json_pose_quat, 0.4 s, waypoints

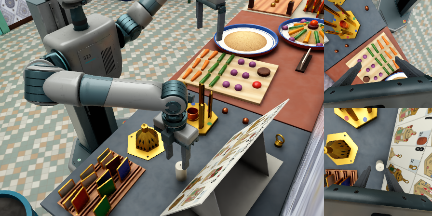R 720 -179 89, 0 0 -100, 100 0 0, 53. L 482 340 241, 0 0 -100, -94 34 0, 128. Base. Camera 1076 -572 794, -53 52 -67, 75 66 -8
{"right": {"position": [0.720, -0.179, 0.089], "rotation": [0.002, -0.708, -0.707, 0.001], "gripper": 0.053}, "left": {"position": [0.482, 0.340, 0.241], "rotation": [0.001, 0.575, -0.818, -0.002], "gripper": 0.128}, "base": [0.000, 0.000, 0.000]}

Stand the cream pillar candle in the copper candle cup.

{"right": {"position": [0.727, -0.174, 0.054], "rotation": [-0.001, -0.705, -0.709, 0.000]}, "left": {"position": [0.481, 0.340, 0.241]}}
